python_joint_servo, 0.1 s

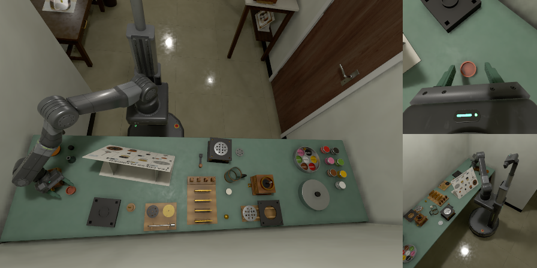R joints 45 69 50 36 67 -108, 572 -416 859, 38 40 -84, 73 -69 0, 70. Torso joints 512. Base. Camera 700 159 2003, -37 15 -92, 5 99 14
arm.servo_j([0.788, 1.197, 0.869, 0.634, 1.174, -1.882])
arm.gripper.move(0.070)
torso.move(0.512)
base.move(0.000, 0.000, 0.000)

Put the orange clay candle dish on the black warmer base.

arm.servo_j([0.790, 1.207, 0.876, 0.631, 1.179, -1.921])
